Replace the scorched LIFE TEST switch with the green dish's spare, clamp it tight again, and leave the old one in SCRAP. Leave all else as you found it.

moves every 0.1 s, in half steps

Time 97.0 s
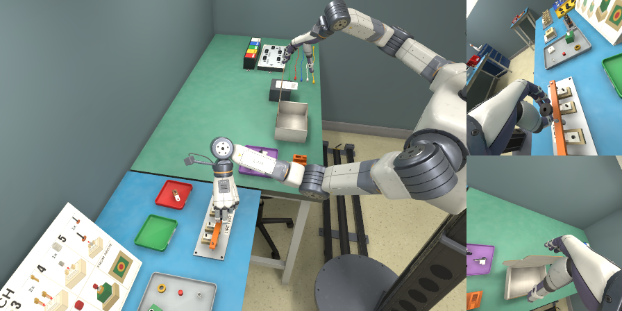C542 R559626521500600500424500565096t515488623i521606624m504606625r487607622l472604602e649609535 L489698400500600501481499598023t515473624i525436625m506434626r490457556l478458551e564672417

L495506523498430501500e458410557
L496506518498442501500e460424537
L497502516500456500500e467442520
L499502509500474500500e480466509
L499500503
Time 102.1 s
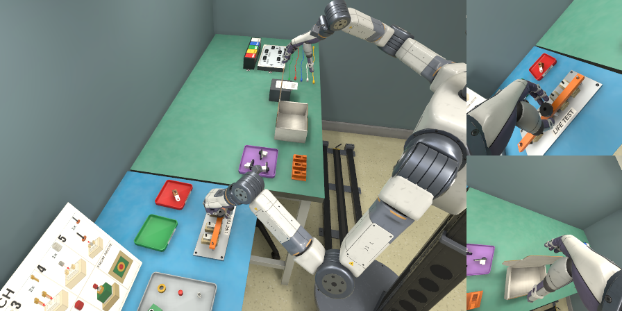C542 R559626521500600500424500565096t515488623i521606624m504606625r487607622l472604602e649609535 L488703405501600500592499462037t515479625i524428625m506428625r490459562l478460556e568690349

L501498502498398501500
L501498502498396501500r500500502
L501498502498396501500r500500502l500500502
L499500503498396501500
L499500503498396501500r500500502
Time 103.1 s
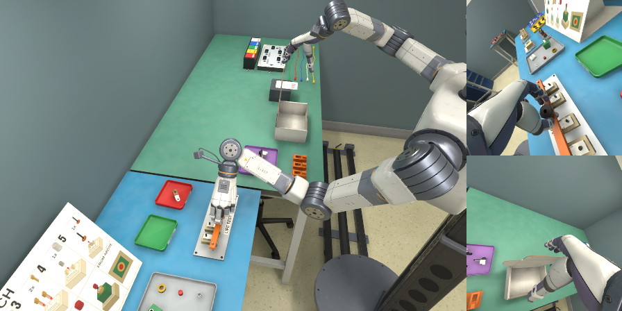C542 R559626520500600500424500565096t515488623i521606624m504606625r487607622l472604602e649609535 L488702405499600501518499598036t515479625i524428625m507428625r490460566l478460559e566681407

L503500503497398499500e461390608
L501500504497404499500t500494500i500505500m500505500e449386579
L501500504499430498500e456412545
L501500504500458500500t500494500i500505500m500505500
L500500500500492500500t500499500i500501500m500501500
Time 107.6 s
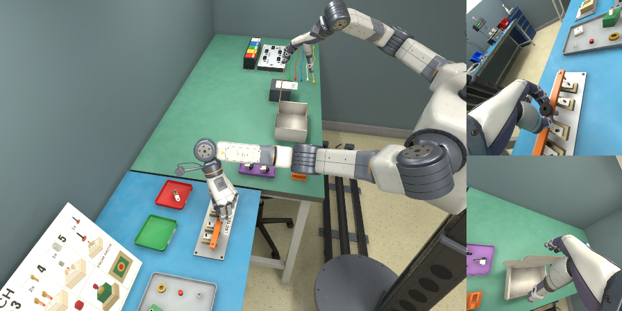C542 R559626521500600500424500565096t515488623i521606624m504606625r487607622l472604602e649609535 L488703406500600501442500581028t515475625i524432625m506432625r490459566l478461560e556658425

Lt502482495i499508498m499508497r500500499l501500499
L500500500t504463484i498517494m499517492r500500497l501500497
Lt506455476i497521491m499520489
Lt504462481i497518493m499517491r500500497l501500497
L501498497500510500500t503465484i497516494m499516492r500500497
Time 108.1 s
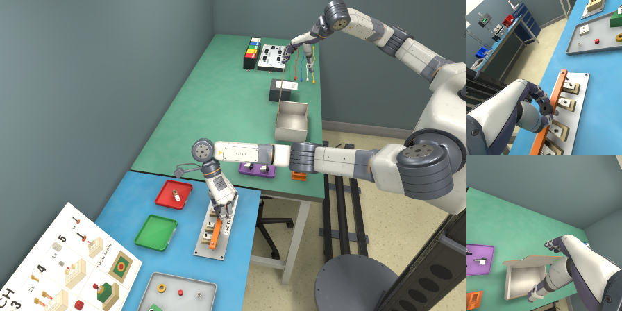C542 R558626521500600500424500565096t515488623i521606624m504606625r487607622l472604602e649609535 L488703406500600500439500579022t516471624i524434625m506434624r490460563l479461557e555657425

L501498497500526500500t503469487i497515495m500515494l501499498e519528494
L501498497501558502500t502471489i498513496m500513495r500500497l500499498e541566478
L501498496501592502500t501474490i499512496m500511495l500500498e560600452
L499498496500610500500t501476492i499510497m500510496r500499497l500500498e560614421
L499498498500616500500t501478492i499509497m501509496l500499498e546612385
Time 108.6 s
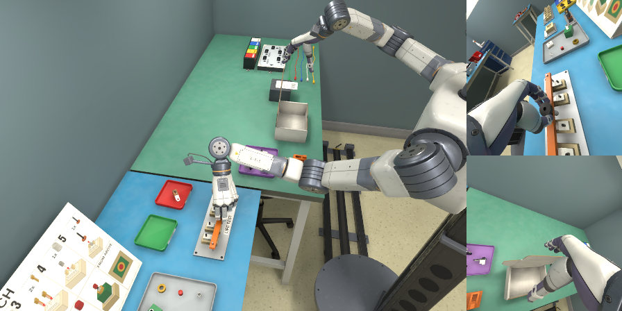C542 R559626521500600500424500565096t515488623i521606624m504606625r487607622l472604602e649609535 L488703406500600500493500600023t515472624i524435625m505434624r490460559l479460553e566675416

L499498498500618500500m500509497r500499498e530598357
L499498498500620500500t502477492r500499498l500499499e522576353
L500498500500620500500t503473490i498510497m500511496l500499499e523554370
L500498500501618502500t503470488i498512496m500512495r500499499e518538372
L497498499501616502500t503469488m500513495r499498499e498520351
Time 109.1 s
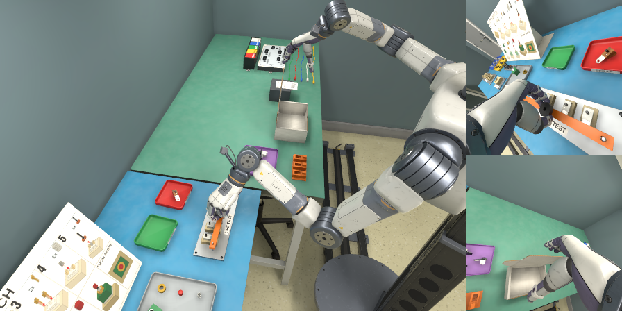C542 R559626521500600500424500565096t515488623i521606624m504606625r487607622l472604602e649609535 L488703406501600500583500555023t515472624i523435625m506434625r490458556l478458551e572693381

L499498498500618500500i498513496e490504351
L500498500500618500500
L500498500502616499500
L500498500503616501500t502471489i498512496m500512495
L498498501503618501500t502472489
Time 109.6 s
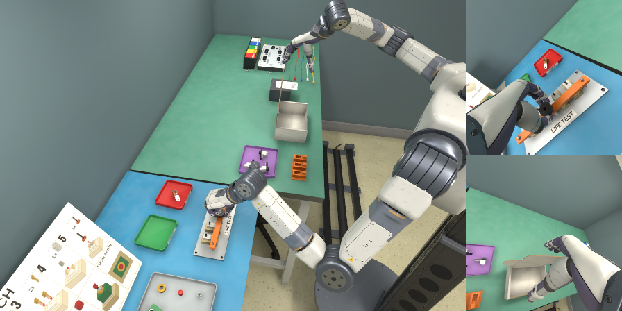C542 R559626520500600500424500565096t515488623i521606624m504606625r487607622l472604602e649609535 L489703405501600499594499466023t515472624i523435625m506434625r489457556l478458551e568690349

L498498501502616499500t501473490m500511495
L498498501502612499500t501478493i499509498m500509497
L498498501503586501500t500491498i500503499m500504499
L501498502503552501500t500501500i500499500m500499500
L501498502502514499500t500503500i500497500m500497500
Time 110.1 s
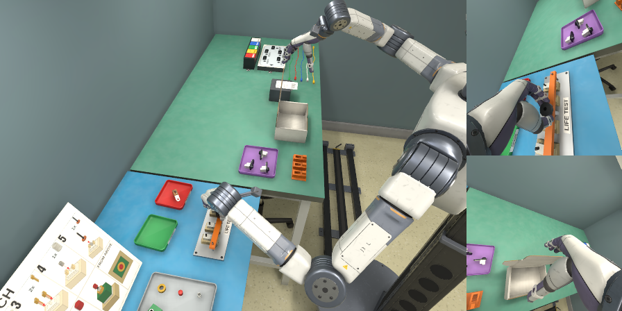C542 R559626521500600500424500565096t515488623i521606624m504606625r487607622l472604602e649609535 L488703405499600499529500404025t516474624i524434625m506434625r489457556l478458551e556679337

L501500502502484499500t500504500i500495500m500495500e513512506
L501500502500442500500t499505499i500494500m500494500r500501502l500501501
L501500502500408500500t499504500i500497500m500497500r500502506l501502505e551544525
L500498500500390500500t500502500r500502504l500501504
L500500500500384500500t500500501r501503504l500501502
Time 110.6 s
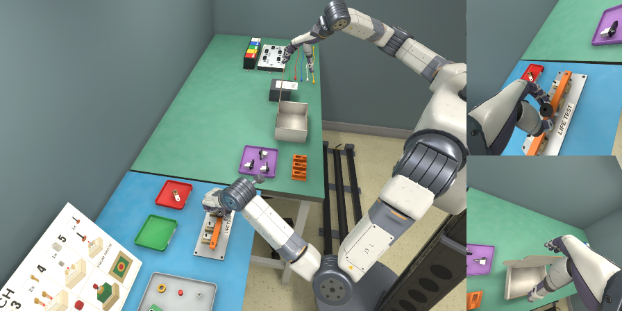C542 R559626520500600500424500565096t515488623i521606624m504606625r487607622l472604602e649609535 L488703405501600500576500435037t515480624i523428625m506428625r490459560l478460555e565687343

L500500500498386501500t500499500r501502504l501502503e537540589
L499500503498386501500t500499500
L499498503498384501500r500500502
L501498502498382501500r500500502l500500501
L501498502498384501500l500499501
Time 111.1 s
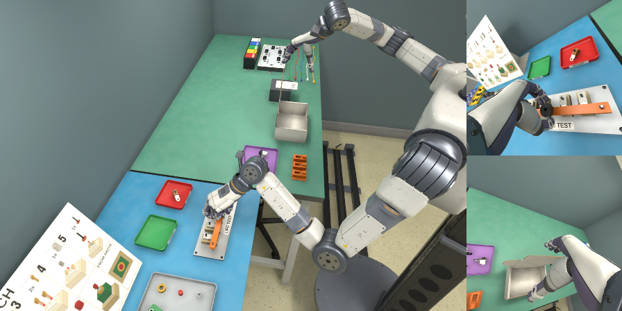C542 R559626521500600500424500565096t515488623i521606624m504606625r487607622l472604602e649609535 L488703405500600501594499534036t515479624i523428625m506428625r491461565l479462558e571693369

L501500502498386501500r499499501e478480609
L499500503497384499500l500499501
L498498501497386499500e481452637
L498498501500384500500e491428666
L503500503499386498500e484404659
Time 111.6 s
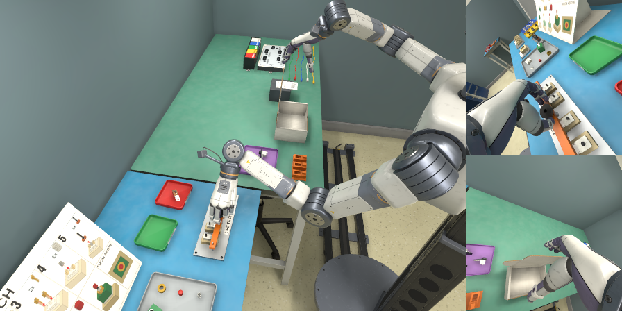C542 R558626520500600500424500565096t515488623i521606624m504606625r487607622l472604602e649609535 L488703405499600501518499598036t515479624i523428625m506428625r490460566l478461559e566683403

L503500503499388498500e464384630
L501500504499392498500t500497500i500502500m500503500e447376598
L502502506499418498500t500495500i500503500m500504500e450400557
L502500506499450498500m500504500e465438527
L501500502497484499500t500496500i500503500m500504500
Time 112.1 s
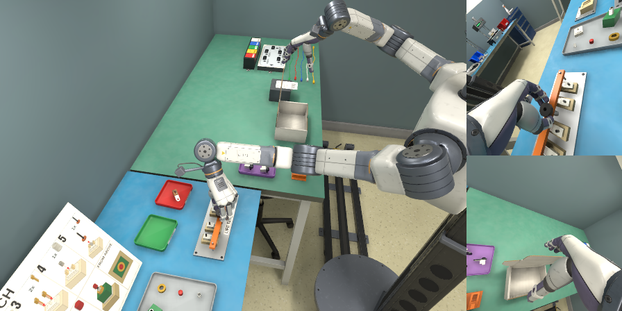C542 R558626521500600500424500565096t515488623i521606624m504606625r487607622l472604602e649609535 L488703406500600501442499581029t515475624i523431625m506431625r490460566l478461559e556658425

L500498500498514501500t500496500i500503500m500504500e509516495
L499500498500554500500t500501500i500503500m500499500e537558479
L499500498500590500500t500495499i500501500m500503499e557596455
L500500500500610500500t502473491i499510497m499513495r500500498l501500499e561614424
L501500502500616500500t505455478i498520493m499522490r500500497l501500497e549614388
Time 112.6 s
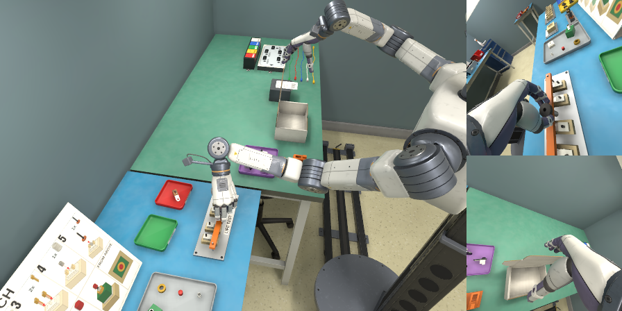C542 R558626521500600500424500565096t515488623i521606624m504606625r487607622l472604602e649609535 L488703405500600500492500600023t517473624i523435624m506434625r490460565l479461559e566674416

L502500499500618500500t506450470i497523490m499525487e530600359
L502500499500616500500t504454474i497520492m499524488r500500497l501500497e520576354
L501500497500616500500t502456477m500523489r500500497
L501500497500618500500t499462481i498518493m503518491l500500498e520538373
L501498496500614500500t495469486i497514495m503515493r500499497l500500498e504522361
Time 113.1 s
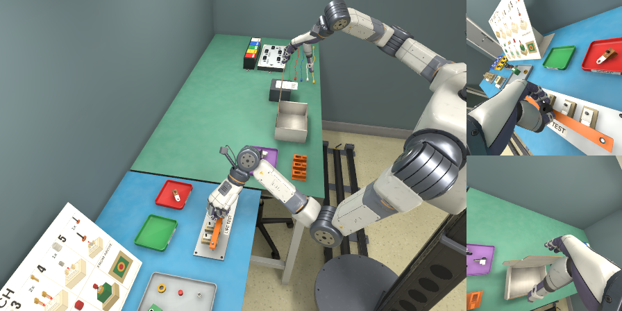C542 R559626521500600500424500565096t515488623i521606624m504606625r487607622l472604602e649609535 L488703406500600499583500556019t522469624i525436624m506435625r490460561l479461555e573693382

L499500498502614499500t493475490i497510497m500513495l500499498
L499500496502614499500t492483494i498507498m502509496r500499497l500499498
L499500496502616499500t492487496i498505499m501508497l500499498
L499500496502616499500t495487496m500508497r500499498
L496500495502614499500t498483495i498506499m500512496l500499499
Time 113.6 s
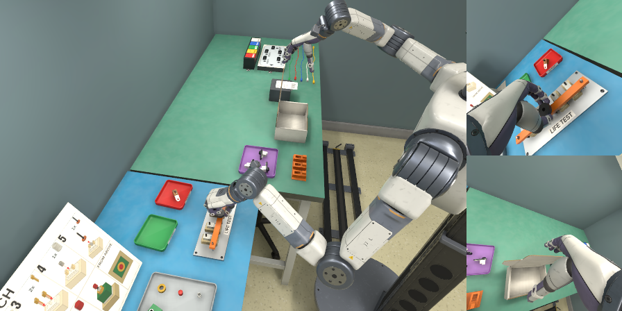C542 R559626521500600500424500565096t515488623i521606624m504606625r487607622l472604602e649609535 L489703406500600499594499467022t515471624i524436624m506433625r490459557l478459552e569691352

L496500495502616499500t501475491i499509497m500515494r500499499
L494500496502610499500t501477492m500513495
L492498496504584501500t500490497i499503499m500506498
L493498498504552501500t500501500i499498500m500499500l500501500
L493498498502516499500t499503500i499496500m500496500r500501500
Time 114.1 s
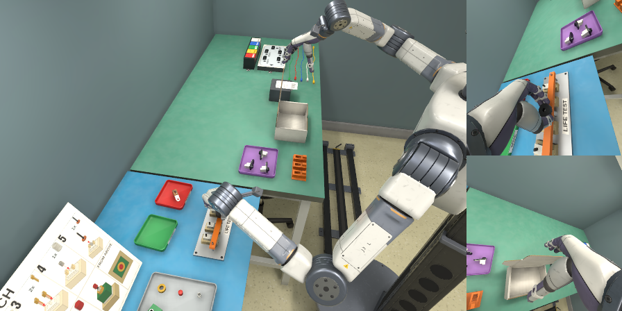C542 R559626521500600500424500565096t515488623i521606624m504606625r487607622l472604602e649609535 L489703406500600500529500404024t516473624i523436624m506434625r490458556l478459551e557680339

L495498497502484499500t498504499i500495500m500494500
L496500499500444500500t498505500i500493501m500494501r500501504l501500501e533526510
L498500501500410500500t499504500i501496501m500498501l501501505
L500498500500390500500t501502501i500498501r500500507e556548547
L500496500500386500500i500499500r500500505
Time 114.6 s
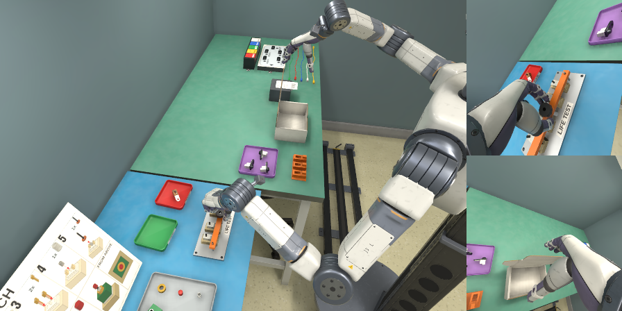C542 R559626520500600500424500565096t515488623i521606624m504606625r487607622l472604602e649609535 L489703405500600500574499433036t514479624i524429625m506428626r490460561l479461555e565687344

L498498501500382500500r500500504l500500502
L496498501501382502500l500500502
L496498501499382503500r500500502
L498498501498382501500l500500502e495504609
L500498500498382501500e473488596
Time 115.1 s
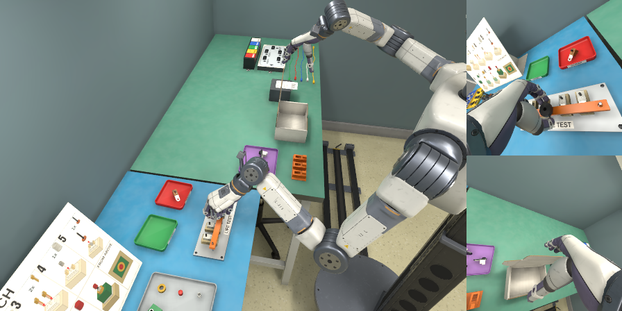C542 R559626521500600500424500565096t515488623i521606624m504606625r487607622l472604602e649609535 L489703406500600501595499531036t515479625i523428625m506428626r490460566l478461558e571694369

L498498501498384501500
L497498499500382500500l501500501
L497496499500382500500e484454647
L497496499499382498500e493432671
L501500504499384498500e485406668
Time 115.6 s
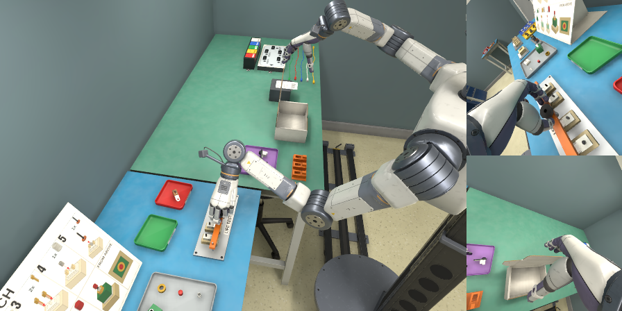C542 R559626520500600500424500565096t515488623i521606624m504606625r487607622l472604602e649609535 L488703405499600501521499598036t515479625i523428625m506428626r490460566l479461560e566684402

L503500503497386499500e467386638
L501500504497390499500t500496500i500501501m500503500e447374600
L502500506499416498500t500494500i500504501m500506500e451396561
L502500506499448498500t500494500i500505500e465432529
L503500501499474498500t500495500i500507500m500505500
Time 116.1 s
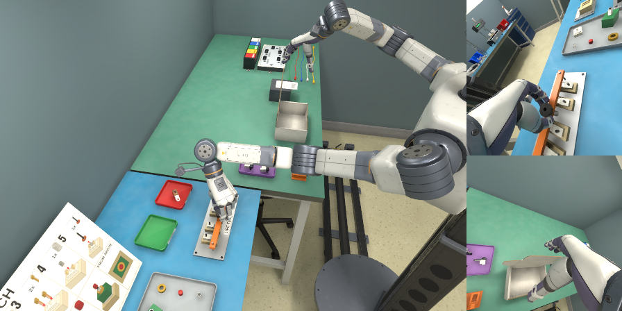C542 R558626521500600500424500565096t515488623i521606624m504606625r487607622l472604602e649609535 L488703405500600500442500582028t515474625i523431626m506432626r490460566l479461560e556658425

Lt501486496i500507498m500506497r500500499l500500499
L498500501500498500500t503471489i498513496m499513494r500500497l500500497
Lt504464484i498516493m499516492
L500498500t504469487i498515495m500514494r500500497l501500497
L501498497500508500500t504468487i498518494m500516494r500500497
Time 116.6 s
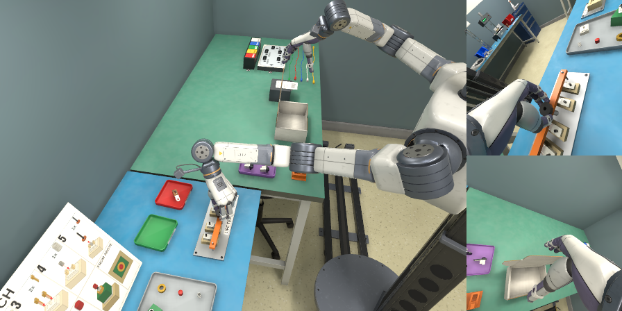C542 R559626521500600500424500565096t515488623i521606624m504606625r487607622l472604602e649609535 L488703406500600500439500579022t515471624i524433625m506434625r490460563l479461556e555657424

L501498497500520500500t504469488l500500498e516522497
L499498496501552502500i497517495m500515494r500500497l500500498e537556483
L499498496501586502500t503472490i497514496m500513495l500500498e558594459
L499498498498608501500t503476492i498512497m500510496r500500497l500499498e562614426
L497498499498616501500t503480494i499510498m500508497l500499498e549612390
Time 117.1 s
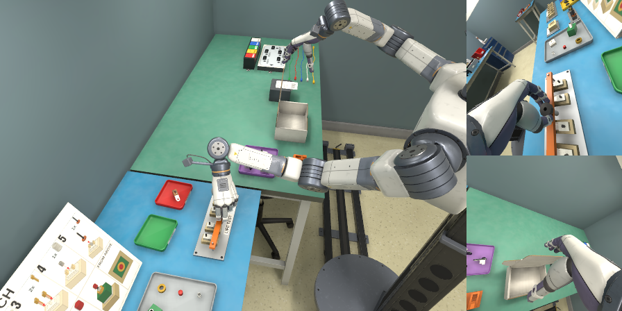C542 R559626521500600500424500565096t515488623i521606624m504606625r487607622l472604602e649609535 L488703405500600500489500599023t515472624i523434625m506435625r491460559l479460553e565674416

L497498499500618500500t502483495i499508498m500507498r499499498e535598368
L500500500500618500500t502485496i499507498m500505498l500499499e533578375
L500500500500618500500t502487496i499505498m500504498l500499499
L498500501500618500500t501488497r500499499e529542391
L498498501501616502500t501485496i499508498m500506498e498526351
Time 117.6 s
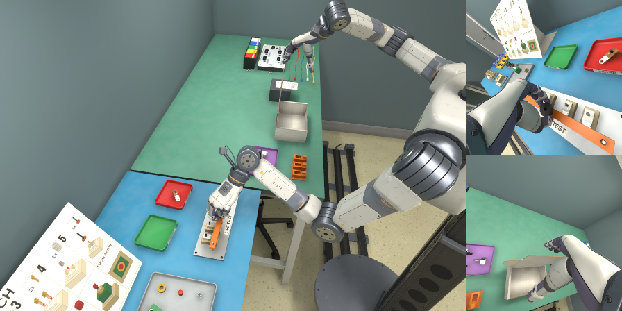C542 R559626521500600500424500565096t515488623i521606624m504606625r487607622l472604602e649609535 L488703405500600499581500559024t515473624i524433625m506435625r490459557l478459551e574693386

L498498501503616501500t502477493i498511497m500509497r500498499e482510335
L500500500502616499500t504469488i498516495m500514494
L501500502502618499500m500513495
L501498502502618499500t503471489i498515495m500512495
L501498502502616499500t503472490
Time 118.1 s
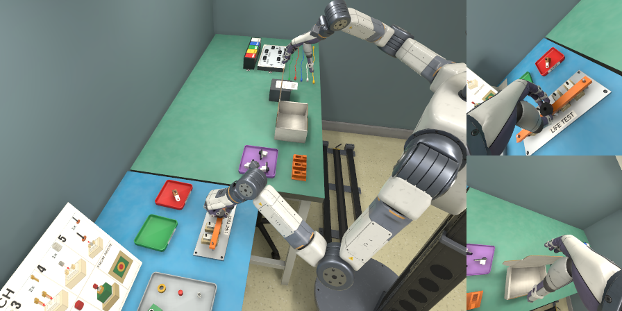C542 R559626520500600500424500565096t515488623i521606624m504606625r487607622l472604602e649609535 L488703405500600499591499460022t515472624i524434625m506435625r490457556l478459551e569691352

L501500502502616499500t503474491i498514496m500511496
L501498502502614499500t503478493i498511497m500509497e442448446
L501498502502590499500t501490498i499505499m500504499
L501498502502556499500t500501500i500499500m500499500
L501498502502518499500t499502500i500498500m500497500
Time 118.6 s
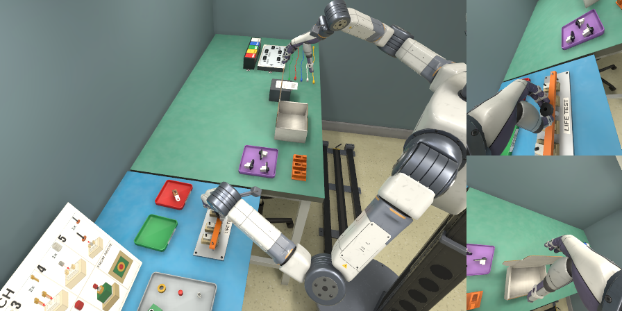C542 R558626521500600500424500565096t515488623i521606624m504606625r487607622l472604602e649609535 L488703405500600499529499404025t515474625i524433625m506435625r490457556l478459551e557680339

L503500501502488499500t500503500i500496500m500495500
L502500499500450500500t500505500i500494500m500493500r500501502l500501502
L500500500500414500500t500505499i500497500m500496500r500501504l500502505e551540521
L501500502500392500500t500502500r500503505l500501504
L501500502500384500500r500501506
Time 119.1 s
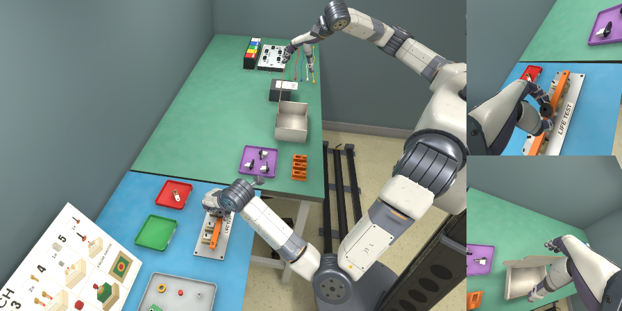C542 R559626520500600500424500565096t515488623i521606624m504606625r487607622l472604602e649609535 L488703405501600500566500425037t515480624i524428625m506428625r490458559l478460554e565687344

L500498500498384501500t500499500m501500500r500501505l501500502e540542588
L500500500498384501500r500499503
L499500503498384501500r500500502l500500502
L499498503498386501500l500500502e498504606
L501498502498384501500e476488591
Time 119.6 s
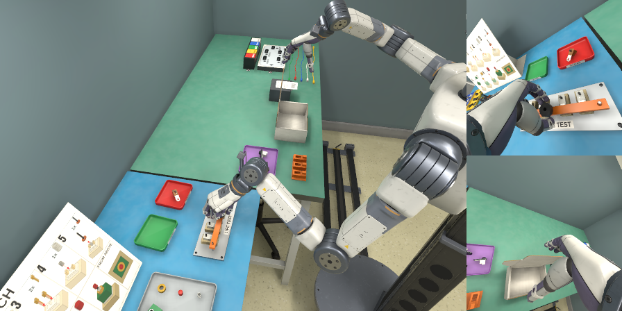C542 R559626521500600500424500565096t515488623i521606624m504606625r487607622l472604602e649609535 L488703406501600501596499528036t515479624i524428625m507428625r490460565l478460558e571694369

L500500500498382501500
L497500499498384501500l500500501
L498498501497384499500e482458641
L497496499499384498500e492436670
L501500504499384498500l501501500e488408669
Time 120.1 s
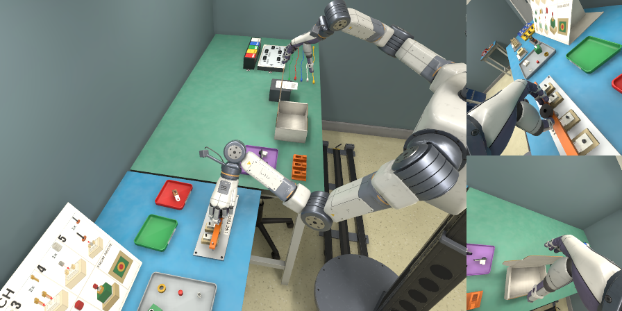C542 R559626520500600500424500565096t515488623i521606624m504606625r487607622l472604602e649609535 L488703405499600501533499594036t515479624i524428625m507428625r490460566l478460559e566685401

L503500503497384499500e470386641
L503500503497390499500t500499500i500501500m500501500e449376606
L504500505499414498500t500495500i500505500m500505500e450396564
L502500506499444498500i500505500e464430531
L501500502499478498500t500496500i500505500m500505500
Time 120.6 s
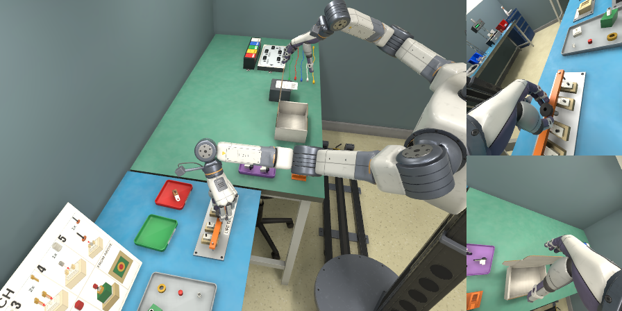C542 R558626521500600500424500565096t515488623i521606624m504606625r487607622l472604602e649609535 L488703405500600500443500582029t515476624i524432625m507432625r490460566l479461559e557659424

L500500500500508500500t501500500i500501500m499500500e504508499
L499500498500546500500t502483495i499508497m499508497r500500499l500500499e533550485
L499500498500584500500t504463484i498518493m499517492r500500497l500500498e556590460
L500500500498606501500t507449471i496526489m499525487l501500497e562612428
L499498498499616503500r500500497e553614393
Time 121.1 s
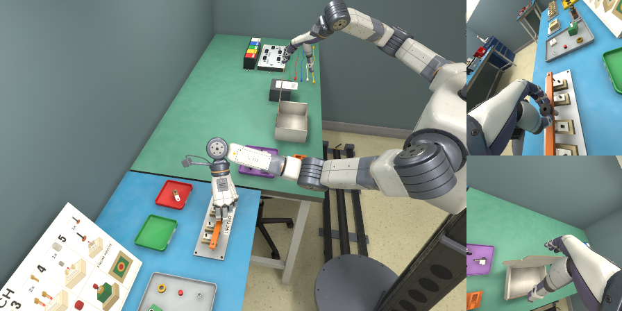C542 R559626521500600500424500565096t515488623i521606624m504606625r487607622l472604602e649609535 L488703406500600500487500599022t516472624i522435625m506435624r490460563l479461557e565673417

L499498498500618500500i498527489m499524488r500500497l501499497e535602368
L500500500500618500500t505453473m499522489r500500497e531580373
L498500501500616500500t501457478i502525491m500518492r500500497l500500498
L496500501500618500500t498463483i502520493m500515493r500499497l500500498e529542393
L494500502501616502500t496469488i501516495m498512495l500500498e501528354
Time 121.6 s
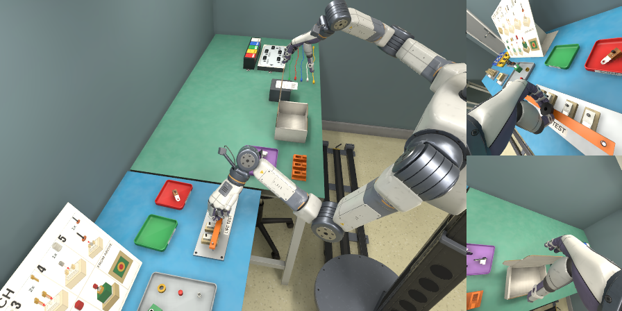C542 R559626520500600500424500565096t515488623i521606624m504606625r487607622l472604602e649609535 L489703405500600500580500560022t517472624i522434625m506436625r490460559l479460553e574693387

L498500501500616500500t496477492i501512496m500508496r500499498l500499498e484512334
L500500500502616499500t499483495i499508498m499507497r499499498
L500500500502616499500t501488497i499505499m499505498l500499499
L500500500502616499500t502487497m500506498r500499499l500499499
L499500498502614499500t503482495i499508498m500508497r500498499
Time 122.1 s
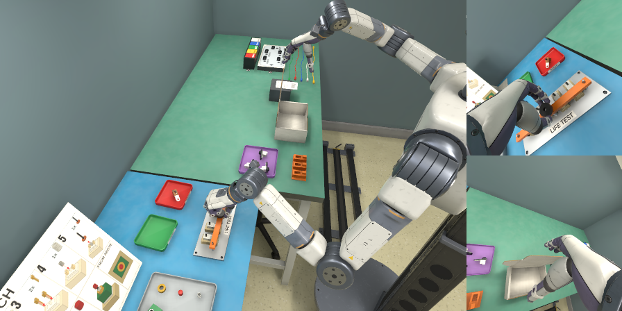C542 R559626521500600500424500565096t515488623i521606624m504606625r487607622l472604602e649609535 L489703406500600499592499461024t512473624i524435625m506434625r490458556l478459551e570691352

L499500498502614499500t504474491i498512496m500512495l500499500
L498500501502616499500t504476492m499512496
L498500501502594499500t501489497i499505498m500505498r500501500
L498498501502560499500t499500500i500499500m500499500l500501500
L500500500502522499500t499502500i500497500m500496500
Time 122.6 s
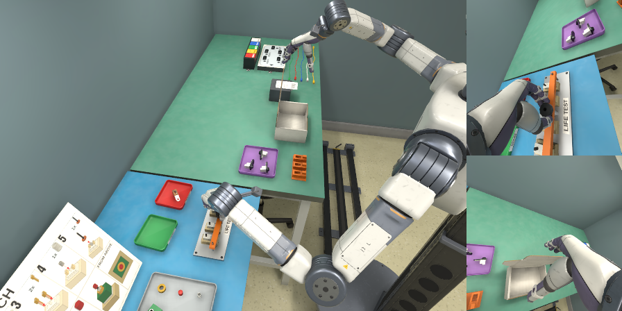C542 R559626521500600500424500565096t515488623i521606624m504606625r487607622l472604602e649609535 L488703405500600499530499405025t513474624i524434625m506434625r490458556l478458551e557680339

L500500500502492499500t499504500i500496500m500495500
L500500500500454500500t500504500i500494501m500494501r500501502l501500501e531524511
L500500500500416500500t502504500i500496500r500501503l501501503
L501500502500392500500t502502500m500498500r500501507l501502504e558550541
L500498500500386500500i500499500r500501506l500501505
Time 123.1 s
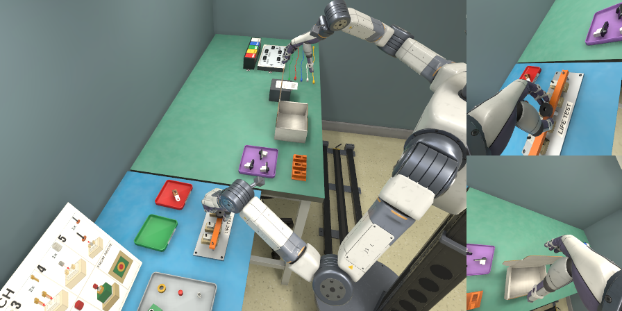C542 R559626520500600500424500565096t515488623i521606624m504606625r487607622l472604602e649609535 L488703405500600500571500430036t514479624i524428625m506428625r490459560l479460554e565686343

L500498500500382500500t501500500
L498498501498382501500r500500502l500500503
L499500503498384501500r500500502l501501502
L499500503498384501500r500500502l501500502
L501498502498384501500e480492596
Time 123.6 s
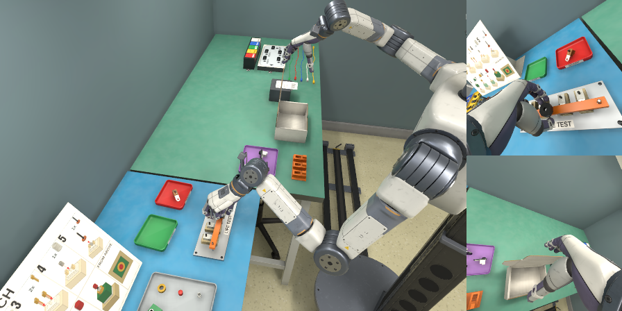C542 R559626521500600500424500565096t515488623i521606624m504606625r487607622l472604602e649609535 L488703405501600501599499516037t515479624i524427625m506427625r490460565l479461558e571694368

L500498500498382501500
L497498499498384501500
L498498501498382501500e482458639
L497496499498384501500e493438665
L501498502499382498500e488412671
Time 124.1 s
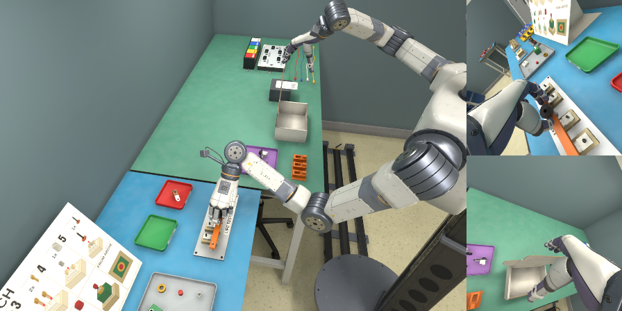C542 R559626520500600500424500565096t515488623i521606624m504606625r487607622l472604602e649609535 L488703405499600501525499597037t515479624i524427625m506427625r490460566l479461559e566685400

L505502503499386498500e470390643
L503502503497388499500e451376610
L503500503497408499500t500496500i500505500m500504500e448390570
L502498506499440498500e460424537
L501498504499470498500t500496500i500505500m500504500
